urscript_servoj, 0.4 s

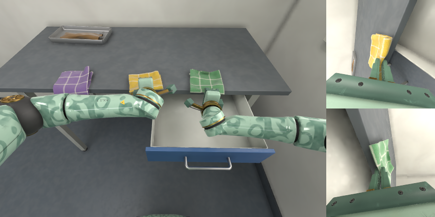R joints 67 38 -96 102 6 -89 41, 607 -189 868, 95 -13 -27, 27 -3 96, 5. L joints 75 20 -91 101 40 -105 37, 592 65 901, 84 10 -53, -52 -6 -85, 8. Torso joints 295. Base. Head 0 52. Camera 158 0 1324, 62 0 -79, 0 -100 0
servoj([1.1626, 0.6576, -1.6724, 1.7854, 0.1117, -1.5539, 0.7128]) # right
rq_move(244) # right
servoj([1.3013, 0.3562, -1.5942, 1.7679, 0.7041, -1.8317, 0.6437]) # left
rq_move(236) # left
set_torso([0.295])
set_base([0.000, 0.000, 0.0000])
set_head([-0.0017, 0.9078])

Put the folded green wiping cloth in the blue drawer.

servoj([1.1772, 0.6867, -1.6709, 1.8218, 0.1440, -1.5404, 0.6855]) # right
rq_move(245) # right
servoj([1.3011, 0.3557, -1.5940, 1.7685, 0.7043, -1.8335, 0.6443]) # left
rq_move(255) # left
set_base([0.000, 0.000, -0.0001])
set_head([-0.0005, 0.9076])
